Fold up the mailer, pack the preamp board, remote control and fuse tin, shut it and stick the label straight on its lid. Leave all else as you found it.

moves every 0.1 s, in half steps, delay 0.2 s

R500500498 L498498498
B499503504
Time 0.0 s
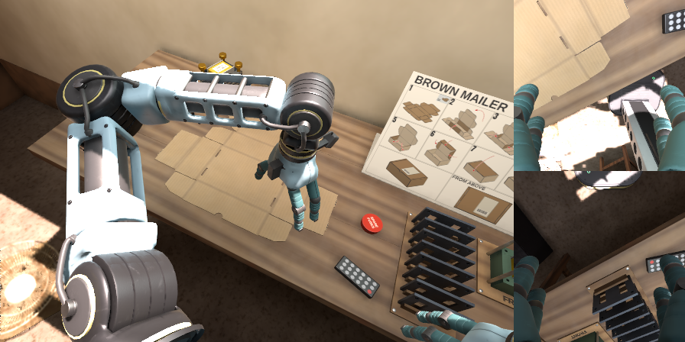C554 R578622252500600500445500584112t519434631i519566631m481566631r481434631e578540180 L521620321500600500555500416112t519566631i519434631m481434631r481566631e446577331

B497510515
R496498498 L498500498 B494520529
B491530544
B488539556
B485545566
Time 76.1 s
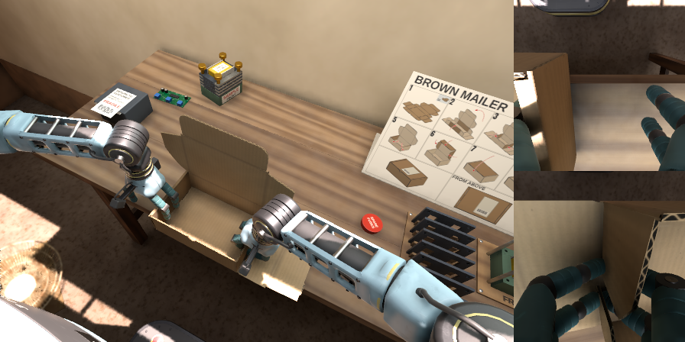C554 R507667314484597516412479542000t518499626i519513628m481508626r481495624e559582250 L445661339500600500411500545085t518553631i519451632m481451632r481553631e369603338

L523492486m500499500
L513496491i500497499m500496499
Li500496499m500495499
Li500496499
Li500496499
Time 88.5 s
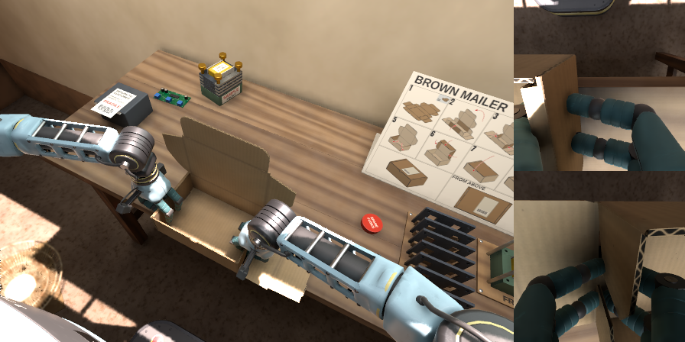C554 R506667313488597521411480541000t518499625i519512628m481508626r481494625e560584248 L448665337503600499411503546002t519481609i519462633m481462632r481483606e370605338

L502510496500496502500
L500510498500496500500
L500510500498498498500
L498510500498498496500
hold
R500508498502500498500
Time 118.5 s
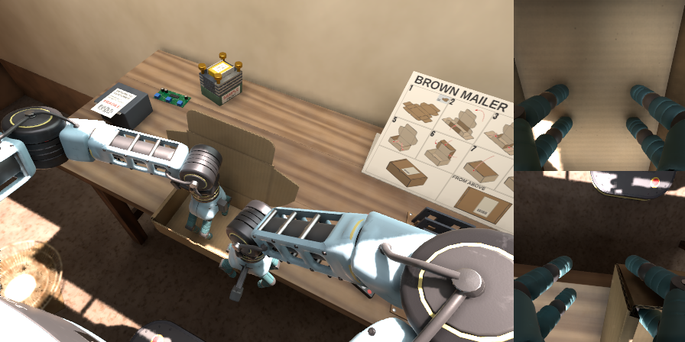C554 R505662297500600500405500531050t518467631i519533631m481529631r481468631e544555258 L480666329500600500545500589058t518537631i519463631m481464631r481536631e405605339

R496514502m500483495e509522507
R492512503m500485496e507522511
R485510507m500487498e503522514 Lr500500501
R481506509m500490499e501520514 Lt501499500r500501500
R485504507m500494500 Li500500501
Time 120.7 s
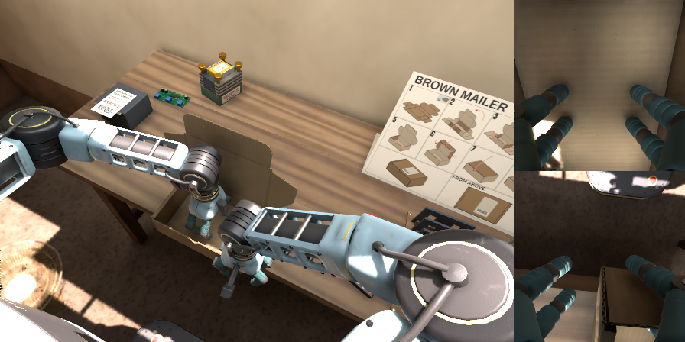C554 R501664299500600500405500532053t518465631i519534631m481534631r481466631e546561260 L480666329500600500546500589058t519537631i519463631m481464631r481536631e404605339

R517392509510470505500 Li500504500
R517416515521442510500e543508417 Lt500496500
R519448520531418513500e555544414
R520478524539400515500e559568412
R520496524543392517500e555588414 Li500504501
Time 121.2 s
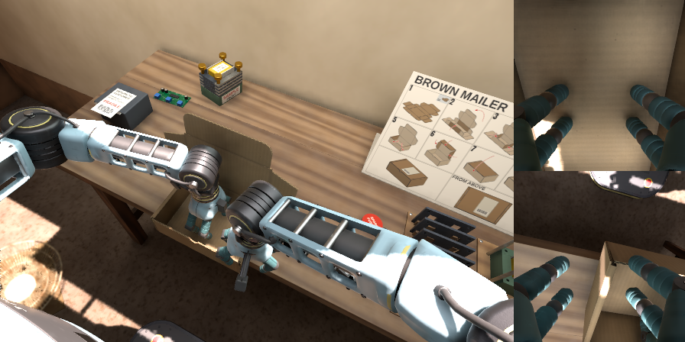C554 R504646301494599509400493507055t518464631i519536631m481536631r481464631e555561244 L480666329500600500546500589058t519537631i519463631m481464631r481536631e404605339

R520504524545390518500e543586419
R518506524545390518500 Li500505501
R518512524547390518500 Lt500495500
R516518523547392518500
R513522517537416513500
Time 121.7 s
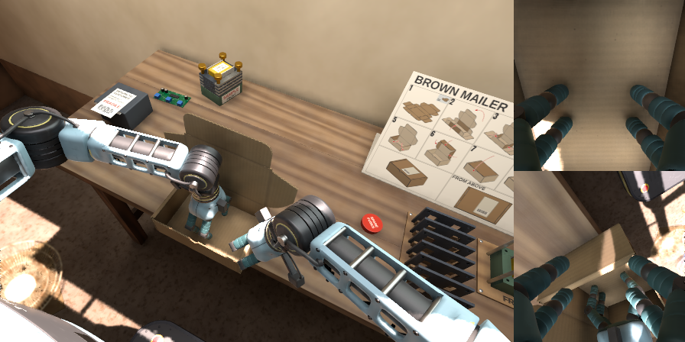C554 R508646306467591524426491433055t518464631i519536631m481536631r481464631e563577230 L480666329500600500546500589058t519537631i519463631m481464631r481536631e404605339

R507526511523450508500 Li500506501m500499501
R502526504
R498526502504494500500
R498524502498498494500
R496520502495500488500 Lt500495500
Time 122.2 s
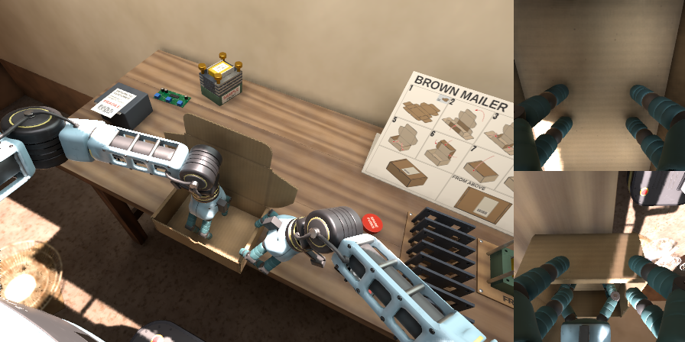C554 R509651308452585523456500410055t518464631i519536631m481536631r481464631e564584228 L480666329500600500546500589058t519537631i519463631m481464631r481536631e404605339

R496522502488500477500 Li500507500
R496522502484500469500r500500501e488464553 Lt500495500
R496520504481500462500e480458571
R496520504479500458500e476458576
R496522504483500465500m500501502e479470565 Lm500497500
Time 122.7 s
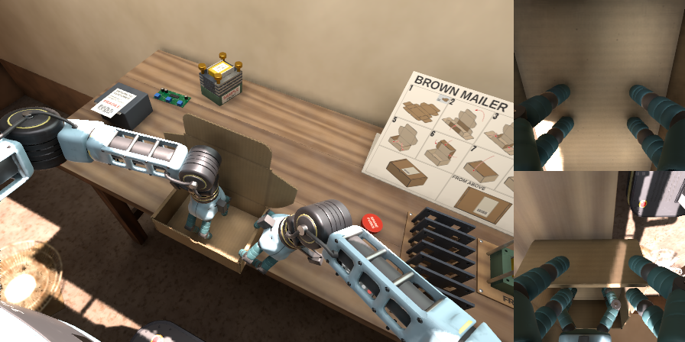C554 R509651308464591518456500410055t518464631i519536631m481536630r481464630e563579235 L480666329500600500546500589055t519536631i519465631m481465631r481538631e404605339

Rr500500502e484482545 Lr500499500
R500510502493500489500m500501503 Li500505500m500496500
R502492500498500500500r500501502 Li500505501m500495501
R502486502 Lr500498500
R500486502 Li500505501
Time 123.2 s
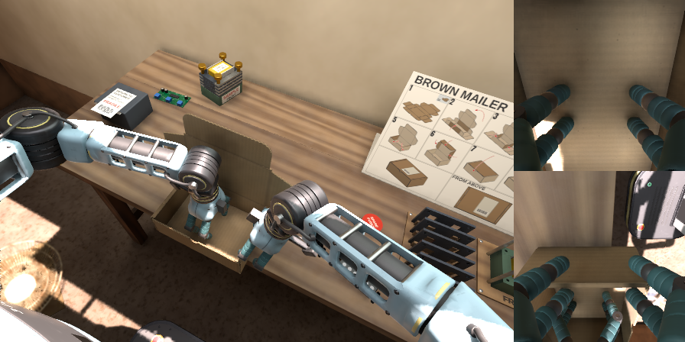C554 R508650308476596512456500410055t518464631i519536631m481535631r481464631e561574241 L480666329500600500546500589055t519536631i519464631m481465631r481537631e405605339

Lr500499501
Rm500500499r500500499
Lt500498501
hold
R506494494505500508500 Lt500499500i500507500
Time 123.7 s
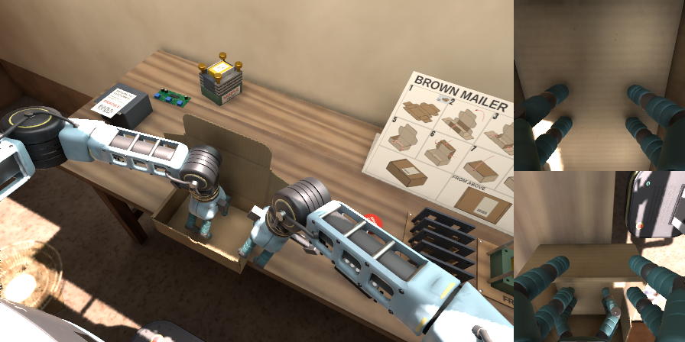C554 R509648308475596512456500410055t518464631i519536631m481536632r481464631e561574240 L480666329500600500546500589055t519534631i519463631m481464631r481536631e404605339

R526472478517500535500
R553456468529500561500 Li500508500
R585454487534500571500 Lt501500500
R609466521535500567500 Lr500501500
R618480560528500554500 Lt500500501
R612490585521500540500 Lt500501500r500499500
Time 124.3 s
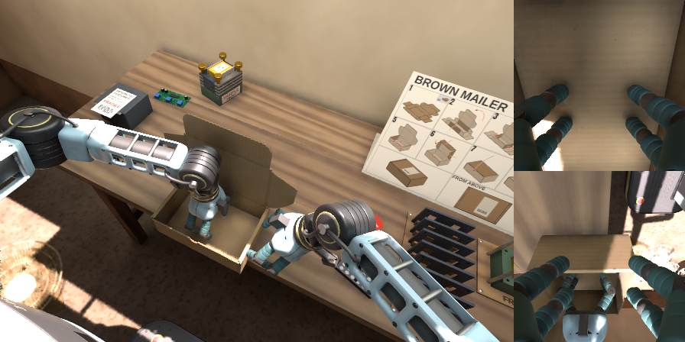C554 R517641305448582525457499410055t518464631i519536631m481537631r481464631e565584218 L480666329500600500546500589055t519535631i519464631m481464631r481536631e404605339

R594498606514500523500
R577502620e491500618
R558506631
R534506627 Lt500502501
R494508604
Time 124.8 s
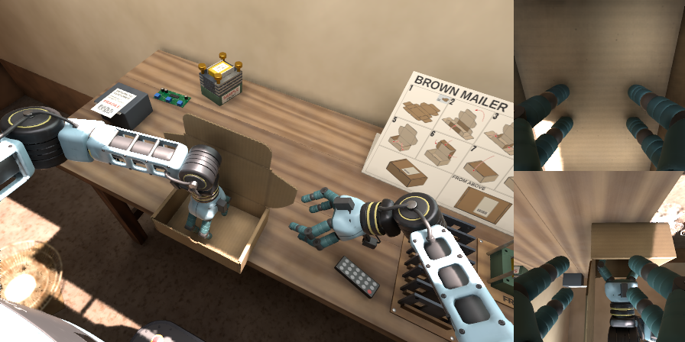C554 R537639324430564532458500409055t518464631i519536631m481537631r481464631e564587236 L480666329500600500546500589055t519535631i519464631m481465631r481537631e404605339

R464508571 Lm500495501
R461506537
R471504508 Lt499503501
R481502482500502500500
R481500464 Li500508501
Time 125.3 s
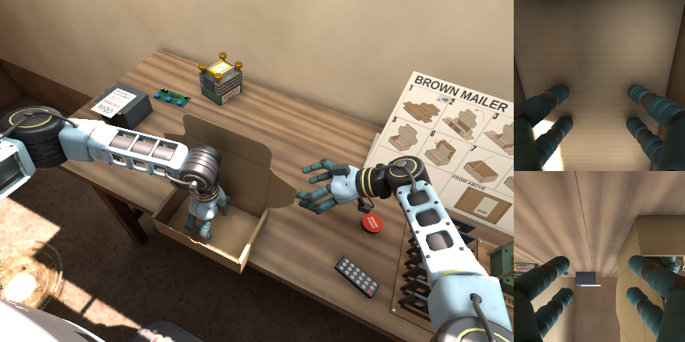C554 R535641340431564533457500410055t518464631i519536631m481537631r481464631e560588249 L480666329500600500546500589055t519535631i519464631m481464631r481536631e404605339

R476498452 Lt500504500i500508500r500499500
R468498449
R459496455
R451494464 Lt500504501r500498501
R444492475 Lm500494500
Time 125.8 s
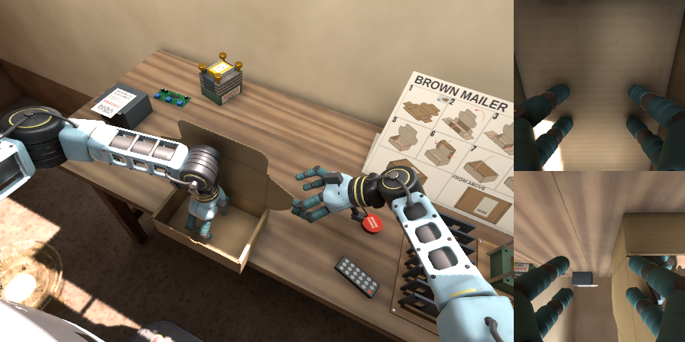C554 R531640332431564534456500410055t518464631i519536631m481535631r481464631e563587239 L480666329500600500545500589055t519535631i519464631m481465631r481537631e404605339

R443494487e501486490
R442496497m500505500 Lt500505501
R447498506m500508500
R461500507m500509500
Rm500510500
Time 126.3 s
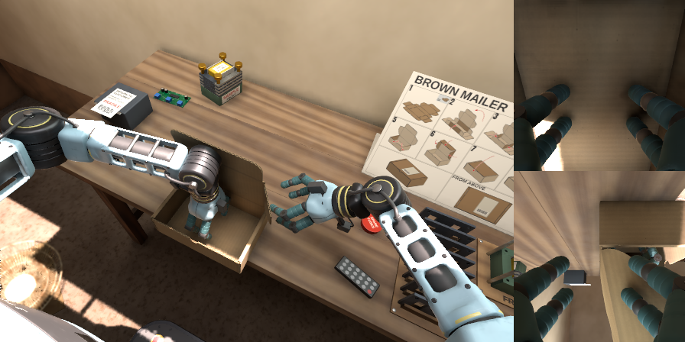C554 R521639328431564534457501410055t518464631i519536631m481530630r481464631e563585236 L480666329500600500545500589055t519535631i519464631m481462631r481537631e404605339

Rm500508501 Li500507500m500497500r500497500
Lt500505500m500498501
hold
R498500504t500502500i500498500m500501500r500502500 Li500506500m500499501
R489500507t500512500i500488500m500489500r500512500
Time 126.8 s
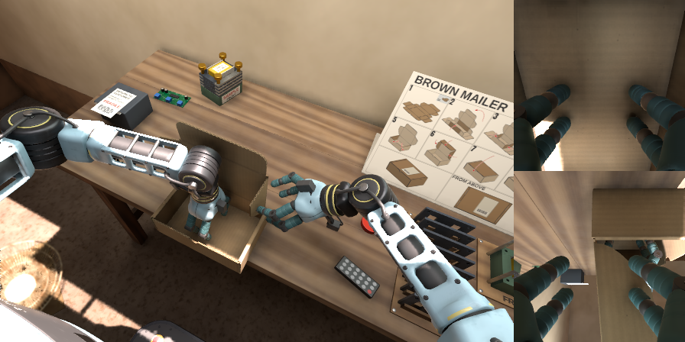C554 R517639328431564533457500410055t518464631i519536631m481540631r481464631e563584237 L480666329500600500545500589055t519536631i519465631m481462631r481537631e404605339

R477500512m500488500 Lr500496500
R468504520500500502500t500512500i500488500m500488500r500512500 Lm500500501
R466508523502502506500t500512500i500488500m500488500r500512500
R470510526504502506500t500512500i500488500m500488500r500512500 Li500506501
R476510526504502506500t500503500i500497500m500499500r500503500 Lm500501501
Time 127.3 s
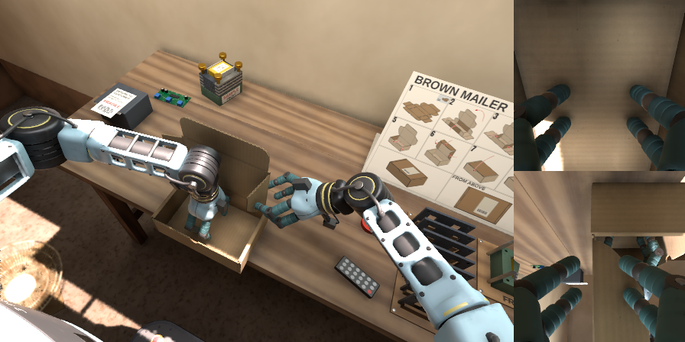C554 R514639330430564533457500410030t518477631i519524631m481531631r481476631e563585240 L480666329500600500545500589056t519536631i519465631m481462631r481537631e404605339

R482510527504500506500t500500499i500497498m500495499r500504498 Lr500495500
R486510525504500506500t500499498i500498497m500496498r500503497 Li500505500
R488508521504500506500t500506498i500492497m500489497r500509497 Lm500502500
R493508515i500493499m500491498
R493506513502502504500m500493499r500505499 Lm500503500
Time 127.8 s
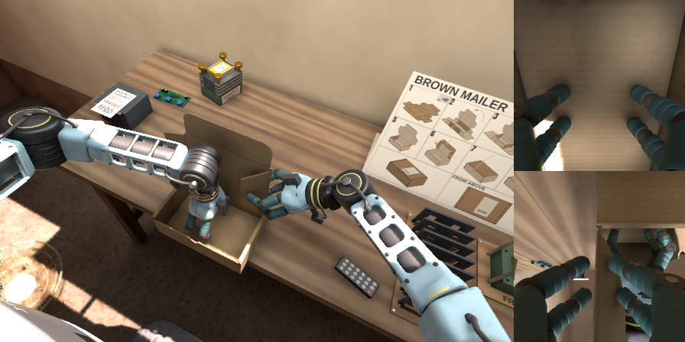C554 R510641334427559535457500410015t518484630i519515629m481523630r481486629e562587244 L480666329500600500545500589056t519537631i519465631m481462631r481537631e404605339

R495506512t500502500i500495499m500495499r500504499 Lt500503501
Rt500502500i500494498m500495499r500505499 Lm500503500r500494500
R496504506t500502499i500493497m500495498r500505498 Li500504501
Rt500503499i500492497m500495499r500506498 Lt500502500m500504500
R496502502t500503499i500491497m500495499r500506498
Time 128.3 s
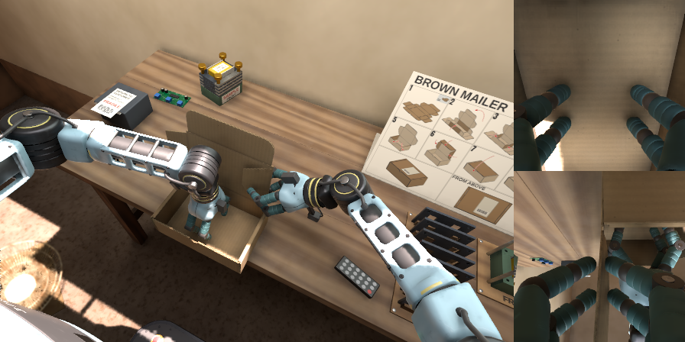C554 R509641336426557536456500410005t518490629i519512629m481514628r481491628e561588245 L480666329500600500545500589056t519537631i519465631m481462631r481536631e404605339

R496502504t500503499i500490497m500495498r500507497
Ri500489496m500494498r500509496
Rt500503498i500489495m500493497r500510495 Lt500501500m500505500
Rt500504498i500488495m500492497r500511495 Li500503501
Rt500505498i500487494m500491496r500512494 Lr500496500
Rt500505498i500485494m500490496r500513494
R498502502t500503498i500490496m500493497r500509496 Lm500505500
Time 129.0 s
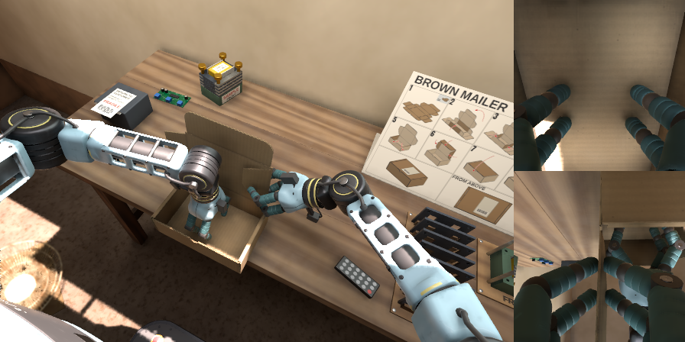C554 R509641336426557536456499410001t518493628i519510628m481512628r481492628e561588244 L480666329500600500546500589056t519537631i519464631m481463631r481535631e404605339

R500498496t500501499i500498499m500498499r500502499 Lr500497500
R505492488t500498500i500502500m500502500r500498500 Lt500501501
R520482479t500496500i500504500m500504500r500496500
R536472471t500492501i500507501m500507501r500492501 L496518502t500500501i500503501
R557460460t500476502i500521502m500523502r500476502 L494502502
R562458447498498496500t500474502i500521502m500527501r500472501 L494474502r500499501
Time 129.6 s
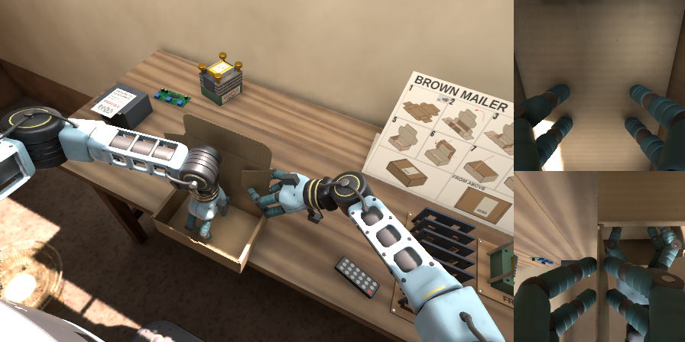C554 R510640334426557536456500410007t518489628i519512629m481516629r481488629e563587241 L480666329500600500546500589056t519536631i519464631m481464631r481535631e404605339

R549468420495498488500t500482501i500517501m500523500r500481501 L494432500e495464508
R528478394490498479500t500493501m500506501r500492501 L492388495i500500499m500498500r500502500
R512486373486500473500t500499501m500497501 L483364491498500496500t500500499i500498499m500497500r500503499
R504492368484500471500i500503501 L463370487497500492500i500497499
R498496371483500467500 L425404488490500479500m500498500r500502500
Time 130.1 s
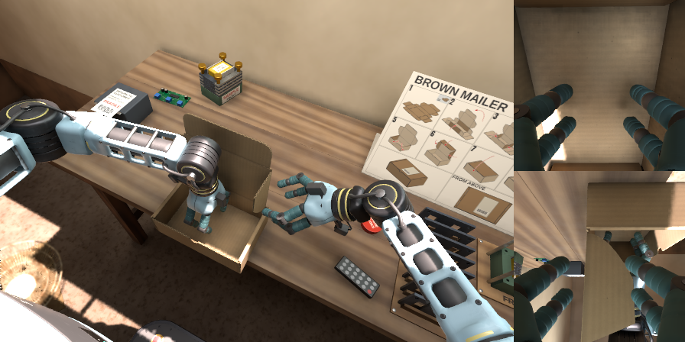C554 R521634320431563534456500410054t518464631i519534631m481541631r481464631e565585223 L479655329500600500546500589054t519537632i519466632m481467631r481534631e403598341

R481502388479500462500i500501500 L388442491483498467500
R441508431475498456500 L360470497475498458500m500499500
R404516474474498452500e505454567 L357482511472498454500
R379520508472498450500e503422635 L378492548470500447500
R375522528474500450500e484404679 L403500589468500443500
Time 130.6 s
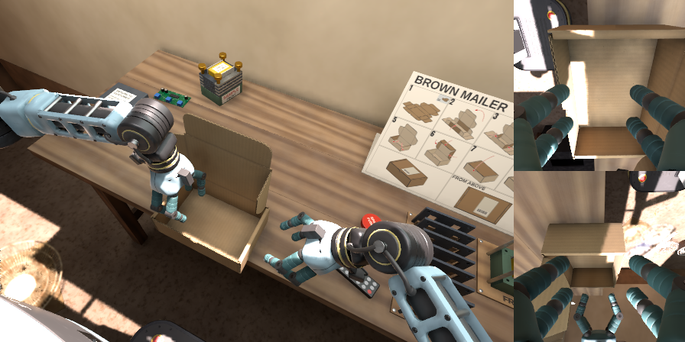C554 R518634298449582526455500410056t518464631i519536631m481537631r481464631e564584212 L462639327520598491545499589057t519537631i519464631m481465631r481537631e371597339

R384522545476500454500e456404701 L422504620467500439500
R395520564479500458500 L433506635469498439500
R411516585483500465500 L449506640474498444500
R422514600486500469500 L469506640480498452500
R431514609488500473500 L505506637488498469500
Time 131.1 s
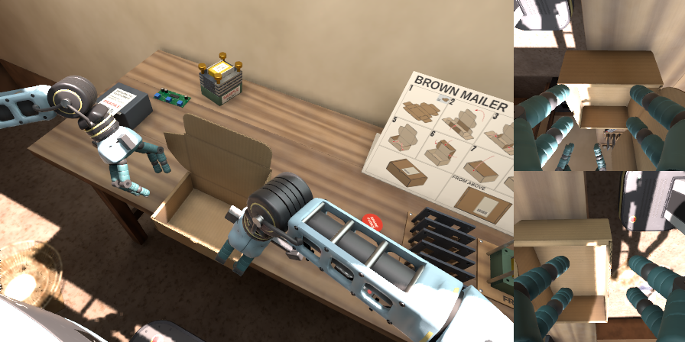C554 R495639305480598509456499410056t518464631i519536631m481536631r481464631e555566250 L445639346556578471545501589057t519537631i519464631m481464631r481537631e346600326

R440526604490500475500 L540506630
R457556583493500481500 L567506620t500499500
R474588554497500490500 L580506599
R492612529 L584506551
R501618512 L580506508
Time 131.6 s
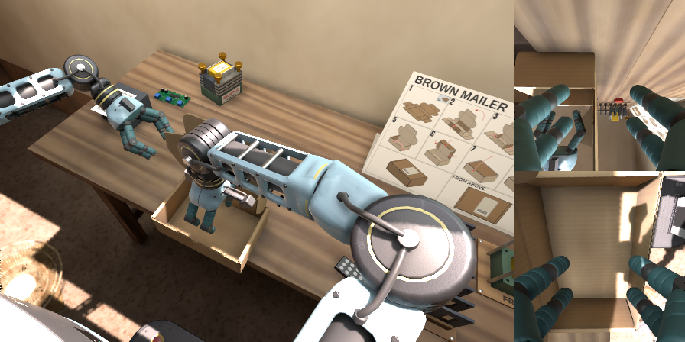C554 R482645325499600500456499410056t518464631i519536631m481536631r481464631e534567275 L448640374569563465545500589056t519536631i519464631m481464631r481537631e363605335

R504602504502500500500e484548525 L555504486
R502578498 L527500486
R502554498 L507498489
R502538498 L495498486
L488498473500500500500
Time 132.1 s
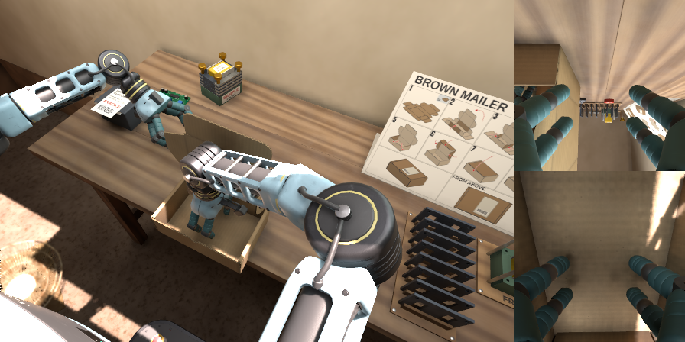C554 R481666328500600499456499410056t518464631i519536631m481536631r481464631e530576281 L460641377569564466544500590056t519536631i519464631m481464631r481537631e371606338

L481500464e461494489
L478500454
Ri500501501 L478498446
L487496441m500499500
Rm500499501 L499494438
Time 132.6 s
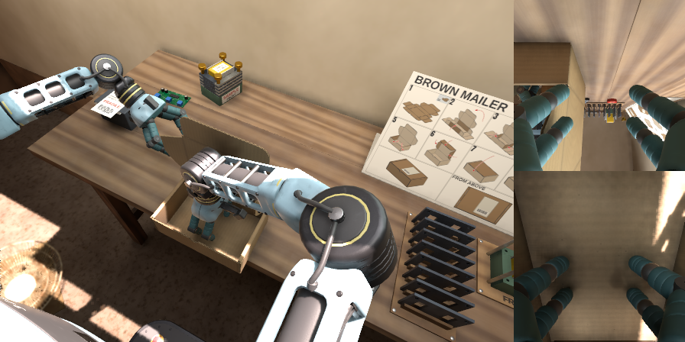C554 R481666328500600500456500410056t518464631i519536630m481537631r481464631e531577281 L456641371569564467544499590056t519536631i519464631m481465631r481537631e363605335

L513492441
L524492446m500496500
Rr500499500 L532494452m500494501
Ri500500501m500498501 L535498461m500492501
L526498474m500491501
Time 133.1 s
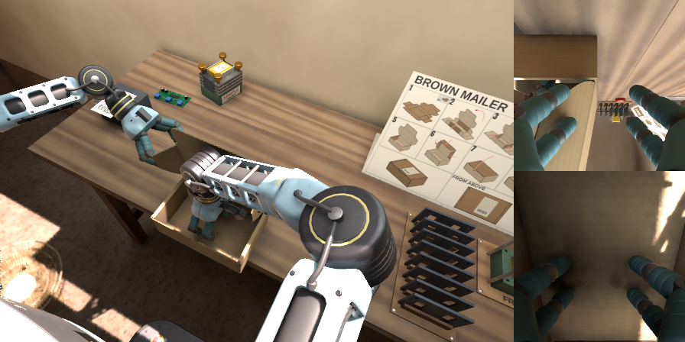C554 R481666328500600500456500410056t518464631i519536631m481537631r481464631e531577281 L457640360569564467544499590056t519536631i519464631m481469630r481537631e358605333

Lm500491501
hold
Ri500501501
Rr500499501
Lt500498500i500502500r500498500
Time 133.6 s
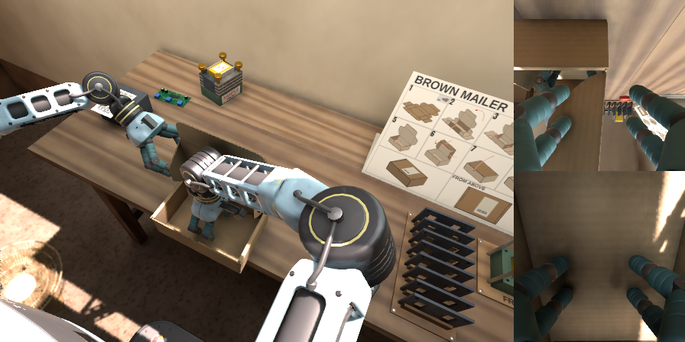C554 R481666328500600500456500410056t518464631i519536631m481537631r481464631e530577281 L461639355569564466544500590056t519536631i519464631m481461631r481537631e359605333

L512502495t500488500i500512500m500511500r500488500
Ri500501502 L523502488
Rm500498502 L533504485498500498500t500488500i500512500m500511500r500488500
L539506487496500494500t500488500i500512500m500513499r500488500
Rm500498501 L539508491497500492500t500488500i500512500m500513499r500488500
Ri500502501 L534508497496498494500t500495500i500510500m500506500r500489500
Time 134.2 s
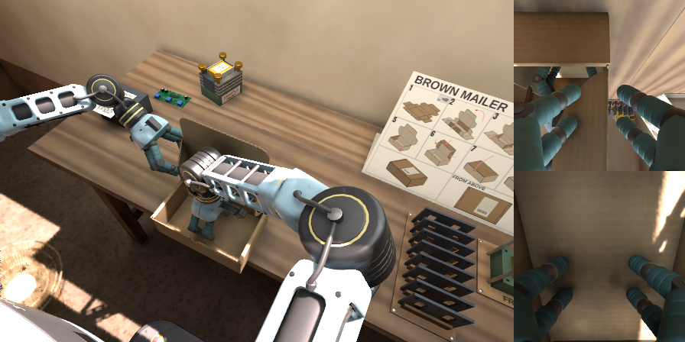C554 R481666328500600499456499410055t518464631i519535632m481536632r481464631e531577281 L465640353569563465545500589027t519521631i519477631m481471632r481523631e361606334

L530508500498498494500t500496500i500505500m500497500r500494500
L526508502498498494500t500498499i500502499m500503499r500498499
Ri500502500m500498500 L522508502498500494500t500493497i500509496m500513496r500491495
L518506503496500496500t500495498i500506497m500512498r500493497
Ri500503500 L514506503i500506498m500509498
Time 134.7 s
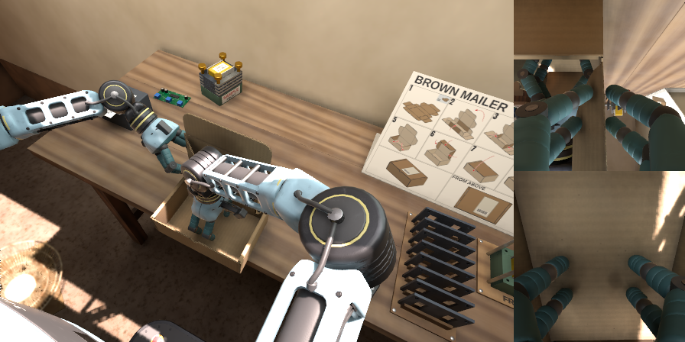C554 R481666328500600499456499410055t518464631i519535632m481536632r481464631e531577281 L470641353573559464544499590008t519512630i519487630m481477630r481513630e364609335

L512504503498500498500t500498500i500506498m500506499r500495499
L510504501t500497499i500507498m500506498r500494498
Rt501500500 L508504499i500508497m500506498r500494497
L506504496t500497499i500509497m500506498r500493497
L504504494t500497499i500510496m500506498r500492497
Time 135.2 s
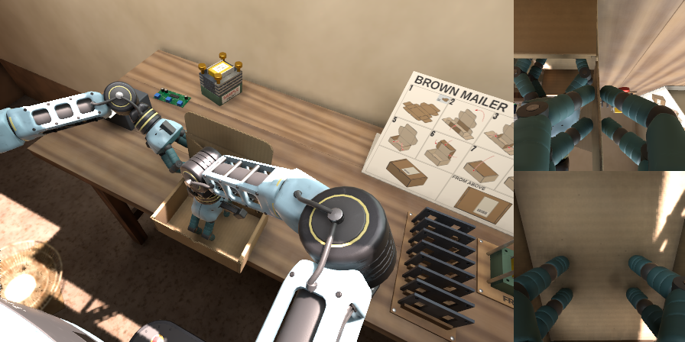C554 R481666328500600500456500410056t519464631i519536631m481536631r481464631e531577281 L472641354573557464544500590002t519507629i519490629m481487628r481508629e366610335

Lt500496498i500511495m500506497r500491496
Lt500495498i500512495m500507497r500490495
Li500512495m500509497r500489495
Lt500494497i500513494m500510496r500488494
Rt500501500i500504500 Lt500493496i500515493m500511495
Rt499501501i500504501 Li500516493m500512495r500486493
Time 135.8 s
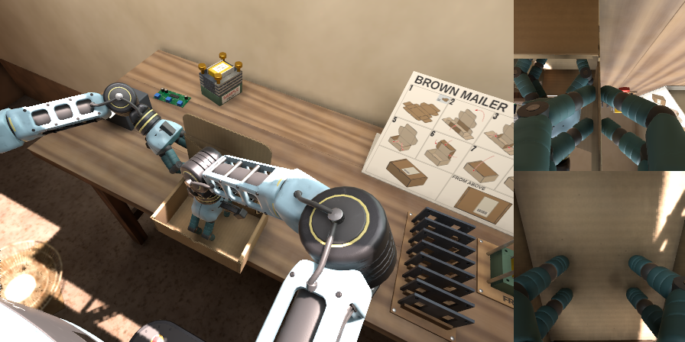C554 R481666328500600500456500410056t519464631i519536631m481537631r481464631e531577281 L472642353573557464544500590000t519507628i519491629m481488628r481507628e366610335

Rt499499501i500505501m500499501r500498501 L504502498t500495498i500510496m500508497r500491496
Rm500499501 L498498496t500499500i500502499m500502499r500498499
Rm500499500 L488492497t500502500i500498500m500498500r500502500
Rr500497500 L472482502t500503500i500496500m500496500r500504500
Rt499498500i500505500 L453470510t500508500i500493500m500493500r500507500
Rr500496500 L432460521t500524501i500479501m500478501r500523501
R504520498 L418454526t500537500i500472502m500465500r500536500
R507514507t500498500i500506500 L404454522t500526501m500471501r500528501
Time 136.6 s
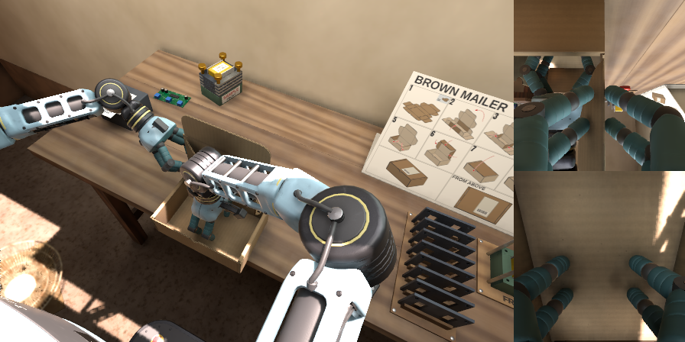C554 R481666328500600500456500410056t519464631i519536631m481537631r481464631e530577281 L465638354574557464544500590020t519518629i519482629m481478629r481517629e360607333

R513508517i500506501 L405458514t500511501i500485501m500489501r500514501
R521508534t500497501i500506501 L431472507m500501501
R528508548r500495501 Lm500505501r500499501
R535508559t500497501i500500501r500495501 Lt500499500
R537508563t500496500i500499500r500495500 Lm500502500
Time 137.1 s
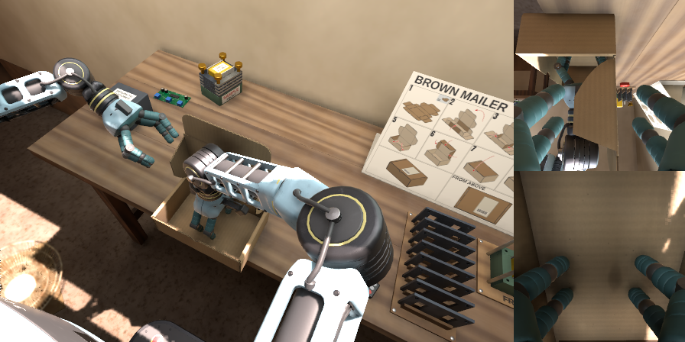C554 R483666333500600500456500410062t518464631i519542631m481538631r481464631e530578281 L449630357574557464544499590068t519543631i519459631m481456631r481543631e350603328

R535508559i500498500m500497500
R532508553i500497500
R525508540i500496500
R518504528t500501500i500498500m500497500r500501500 L500500498
R511490511t500506499i500492499m500492499r500509499
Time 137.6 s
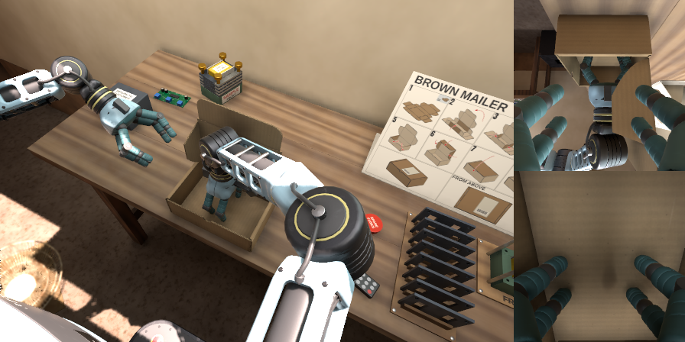C554 R489666344500600499456500410063t518462631i519541631m481536631r481462631e527583284 L449630357573557464545500590067t519542631i519458631m481458631r481542631e350603328

R504468498t500511499i500485499m500485498r500516498
R499432488t500510499i500485498r500516498
R495400484t500495501i500503500m500508501r500494501
R495378484500498500500t500492501
R493374481i500509501
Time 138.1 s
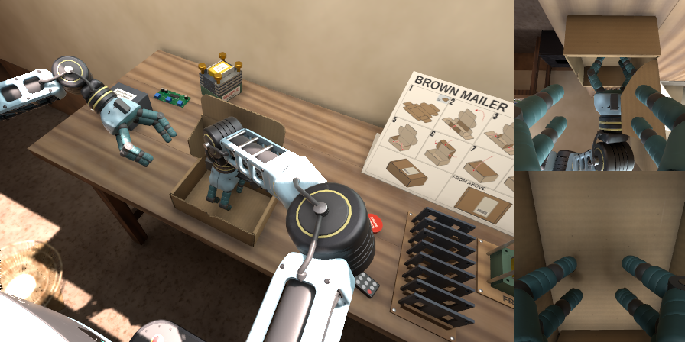C554 R490658345500600500456500410041t518471631i519528630m481525630r481475630e528578282 L449630358573557463545500590068t519542631i519458631m481458631r481542631e350603328

R485390463
R487418435498502500500e525442464
R520458403498506500500e557452440
R560492378498510500500e585468416
R591516367498512502500e601484396
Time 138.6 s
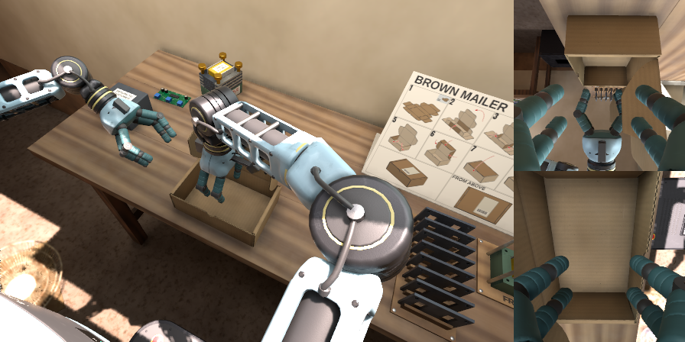C554 R488638336501600501456501410057t518463631i519537631m481537631r481463631e533566276 L449630358573557463545500589068t519542631i519458631m481458631r481542631e350602328

R603524362498512502500
R605528362498512502500
R605528362496512502500
R607528366496514500500
R614530377496514500500
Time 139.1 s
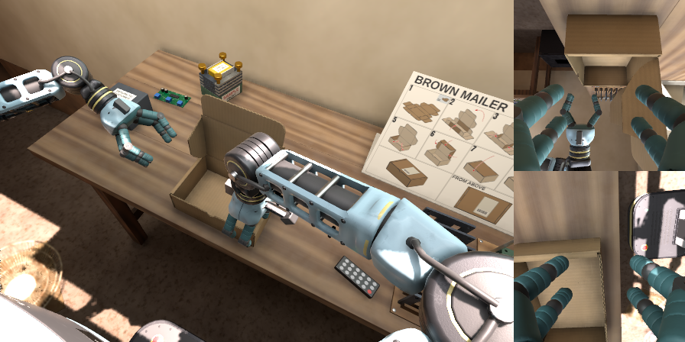C554 R508642310500600502448501414057t518463631i519537631m481537631r481463631e553565251 L449630357573557463545500590068t519542631i519458631m481458631r481542631e350603328

R628532402498514500500e552572350
R644534431498516500500e537586368
R657536466496516500500
R665538489496518498500 L500500500
R668538505496518498500
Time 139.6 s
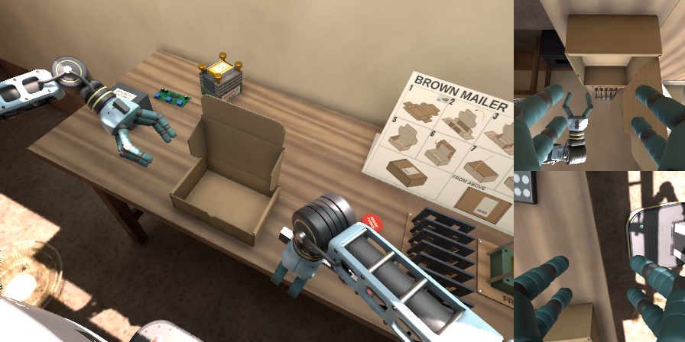C554 R535648292499600501440500420057t518463631i519537631m481537631r481463631e564578223 L449630357573557464545500590068t519542631i519458631m481458631r481542631e350602328

R662534511498516498500
R644530511500514498500
R616522507500512496500
R572514502
R536506499
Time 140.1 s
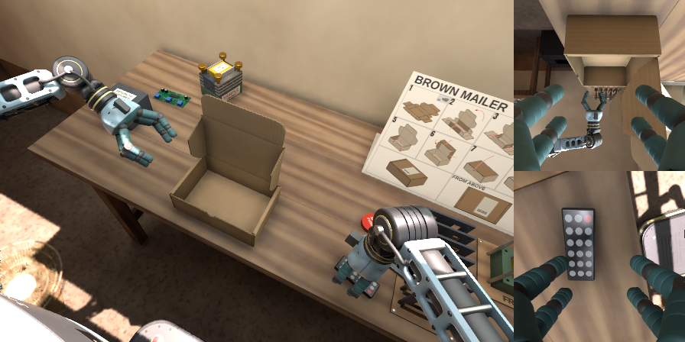C554 R565655295499600500432499427057t518463631i519537631m481537631r481463631e565583220 L449630357573557464545500590068t519542631i519458631m481458631r481542631e350602328

hold
R502500498
hold
hold
hold
L498498498
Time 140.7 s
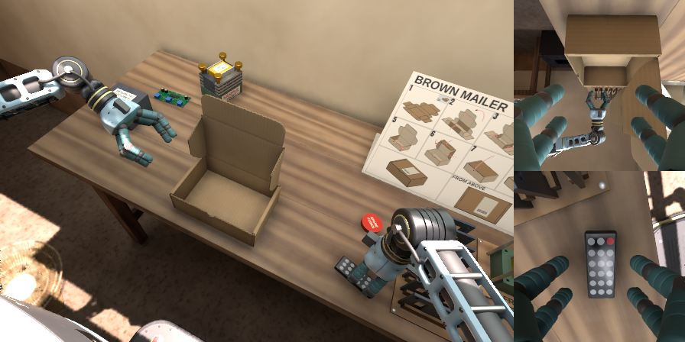C554 R570656295500600500430500428057t518463631i519537631m481537631r481463631e565583221 L449630357573557464545500590068t519542631i519458631m481458631r481542631e350602328

R498498496 L496498496
L494498496
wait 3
Rt500499500i500501500m500501500r500499500
R498500500500498500500t500495500i500505500m500505500r500495500
hold
Rt500496500
